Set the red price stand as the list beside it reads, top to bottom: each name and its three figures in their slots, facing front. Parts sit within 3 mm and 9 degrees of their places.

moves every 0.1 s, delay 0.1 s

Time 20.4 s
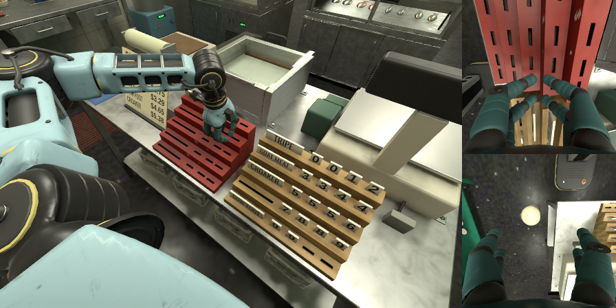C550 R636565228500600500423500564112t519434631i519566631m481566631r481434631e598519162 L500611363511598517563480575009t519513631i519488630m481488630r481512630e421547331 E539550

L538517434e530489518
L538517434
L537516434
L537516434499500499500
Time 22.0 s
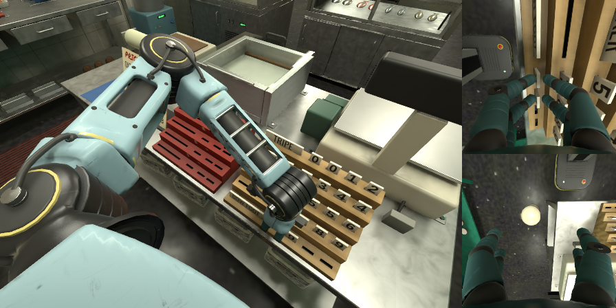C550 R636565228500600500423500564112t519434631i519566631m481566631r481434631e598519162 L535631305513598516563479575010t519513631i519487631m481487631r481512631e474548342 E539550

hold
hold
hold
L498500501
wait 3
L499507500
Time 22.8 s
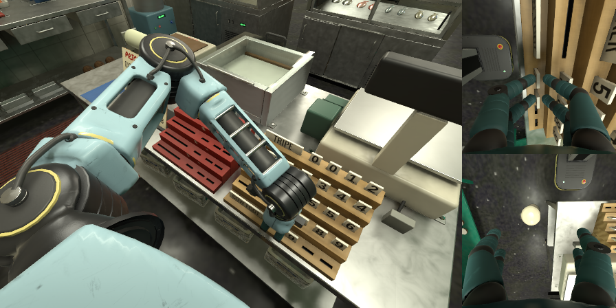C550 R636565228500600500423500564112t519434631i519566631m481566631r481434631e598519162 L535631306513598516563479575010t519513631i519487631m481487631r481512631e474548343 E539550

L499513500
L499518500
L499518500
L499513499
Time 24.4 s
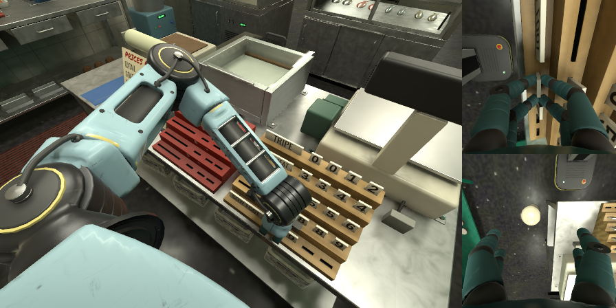C550 R636565228500600500423500564112t519434631i519566631m481566631r481434631e598519162 L535638306513598516563479575002t519508631i519490631m481493630r481506631e476552342 E539550

Li500520490r500484491
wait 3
L499498500
L498490499
L497480498e497487500
L493470499
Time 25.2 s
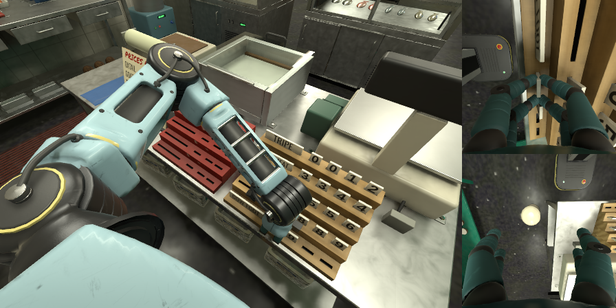C550 R636565228500600500423500564112t519434631i519566631m481566631r481434631e598519162 L535637305513598516563479575000t519507631i519491631m481494630r481505630e475550342 E539550

L488464503500500501500
L481461516500500502500
L476460530500500503500
L472465544500499504500
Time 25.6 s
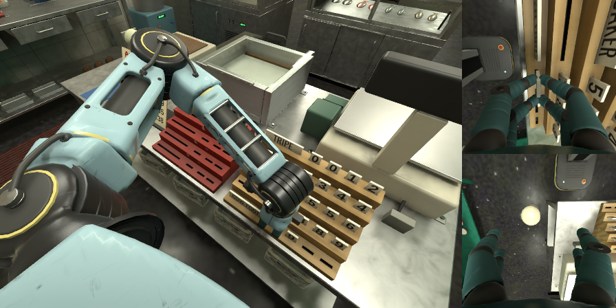C550 R636565228500600500423500564112t519434631i519566631m481566631r481434631e598519162 L532627307513598516563479575000t519507631i519491631m481494630r481505630e470545343 E539550

L471469554
L471475559500499504500e443492494
L472477562500500504500e449495491
L472479562500500504500e455499490
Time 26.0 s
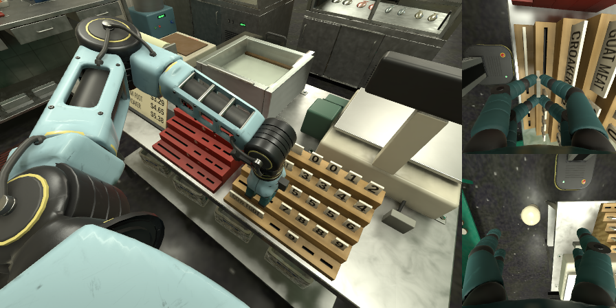C550 R636565228500600500423500564112t519434631i519566631m481566631r481434631e598519162 L524616322509598516563482576000t519507631i519491631m481494630r481505630e452541343 E539550

L472480563500500504500e462500489
L472480563500499504500
L472480563501499504500
L472479563501499504500
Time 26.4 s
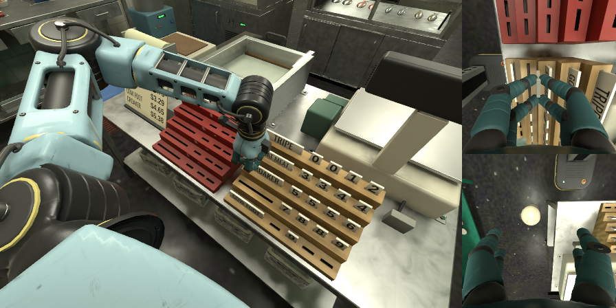C550 R636564228500600500423500564112t519434631i519566631m481566631r481434631e598519162 L516610342505599516564485576000t519507631i519491631m481494630r481505630e438540340 E539550

L471480564501500504500
L471480564501500504500
L472481564501500504500
L472483564
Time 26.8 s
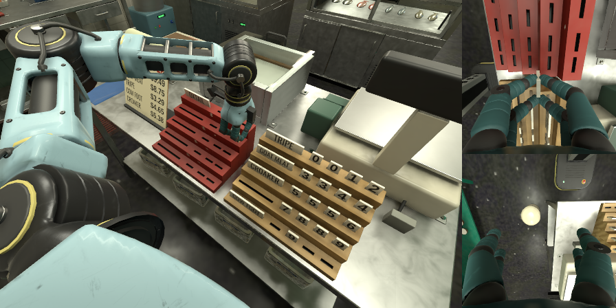C550 R636564228500600500423500564112t519434631i519566631m481566631r481434631e598519162 L508603362502599516564487576000t519507631i519491631m481494630r481505630e433541337 E539550

L473486563501499503500e507496503
L477495559501499503500e512496505
L482504552501499503500e516495506
L488511538501500503500e517499507
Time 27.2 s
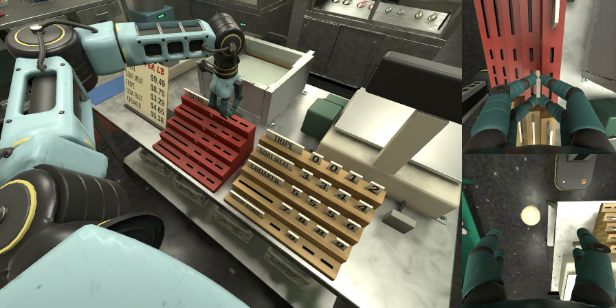C550 R636564228500600500423500564112t519434631i519566631m481566631r481434631e598519162 L500599382498599516564489576000t519507631i519491631m481494630r481505630e434541338 E539550

L494513525
L497511512
hold
hold
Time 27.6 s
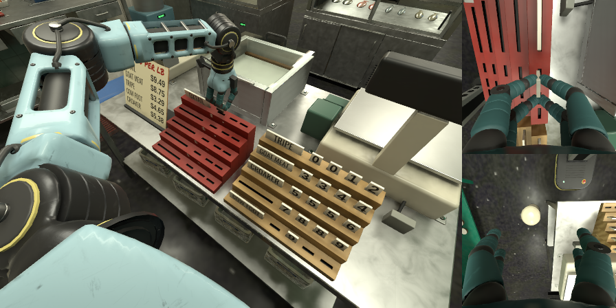C550 R636565228500600500423500564112t519434631i519566631m481566631r481434631e598519161 L498603392496599516564491576000t519507631i519491631m481494630r481505630e438541339 E539550

hold
L499500500501500500500
hold
hold
hold
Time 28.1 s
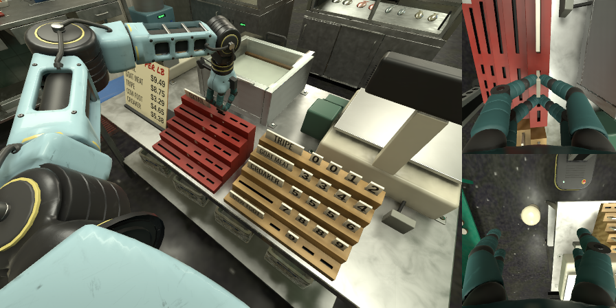C550 R636565228500600500423500564112t519434631i519566631m481566631r481434631e598519162 L498604393496598517564490576000t519507631i519491631m481494630r481505630e438541339 E539550

L501501499500500501500
L502503499
L502505499
L502506499
L500506499498500497500
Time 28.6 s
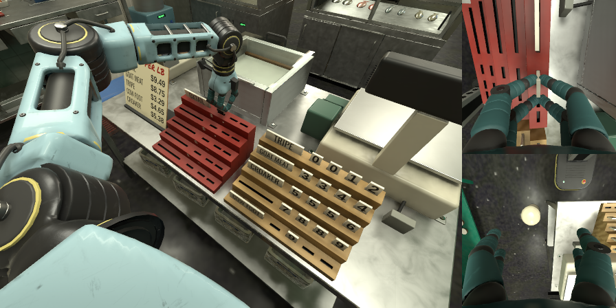C550 R636565228500600500423500564112t519434631i519566631m481566631r481434631e598519162 L498605393495598517564491576000t519507631i519491631m481494630r481505630e439541340 E539550

L498505500495501494500
L496505501494501492500
L496506502493501491500
L496505502495500493500
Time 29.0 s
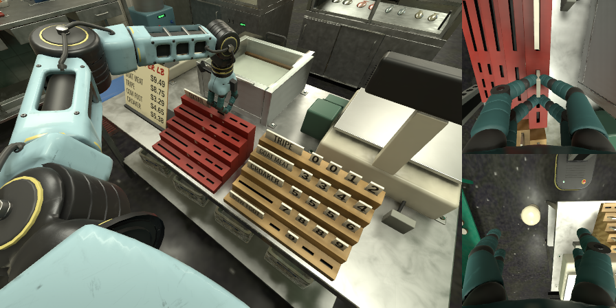C550 R636565228500600500423500564112t519434631i519566631m481566631r481434631e598519162 L498606393499599513564491576000t519507631i519491631m481494630r481505630e438542340 E539550

hold
L498501500499500498500
hold
hold
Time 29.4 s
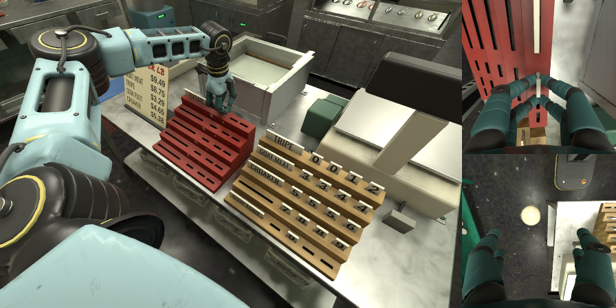C550 R636565228500600500423500564112t519434631i519566631m481566631r481434631e598519162 L498608394505600508564490576000t519507631i519491631m481494630r481505630e437543339 E539550

hold
hold
L500499499
L500499498
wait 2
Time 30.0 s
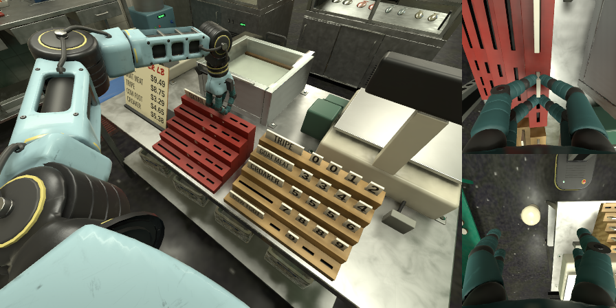C550 R636565228500600500423500564112t519434631i519566631m481566631r481434631e598519162 L498608393505600508564490576000t519507631i519491631m481494630r481505630e437543339 E539550

hold
Lt500492496i500515493m500511494r500489494
L499499499501500499500t500498499i500504498m500503498r500497498
L499497498503500497500t500501500i500499500m500499500r500501500
L498495498505500496500t500503500i500496500m500497500r500503500
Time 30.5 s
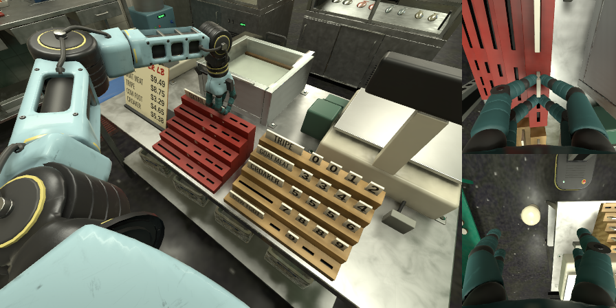C550 R636565228500600500423500564112t519434631i519566631m481566631r481434631e598519161 L498608393506599509564489576003t519508631i519489631m481493630r481506630e436544339 E539550

L498489498505500496500t500505500i500495500m500495500r500506500
L499484496t500508500i500493500m500493501r500508501
L505479488t500506500i500496500m500493501
L512479477i500498500r500505501
